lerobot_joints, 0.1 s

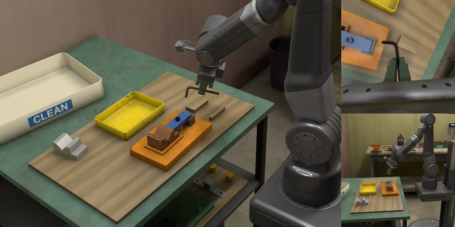R joints -5 14 118 -17 31 -9, 440 -60 120, 32 -12 -94, 42 -87 25, 5. Torso joints 405. Base. Camera -311 938 939, 54 -61 -58, -78 -62 -7
{"j1.pos": -5.4, "j2.pos": 14.2, "j3.pos": 117.7, "j4.pos": -16.6, "j5.pos": 30.9, "j6.pos": -9.3, "grip.pos": 5, "t1.pos": 404.7, "forward.pos": 0.0, "left.pos": 0.0, "turn_left.pos": 0.0}

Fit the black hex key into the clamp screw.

{"j1.pos": -10.1, "j2.pos": 12.3, "j3.pos": 123.8, "j4.pos": -36.6, "j5.pos": 27.0, "j6.pos": 7.4, "grip.pos": 0, "t1.pos": 404.7, "forward.pos": 0.0, "left.pos": 0.0, "turn_left.pos": 0.0}
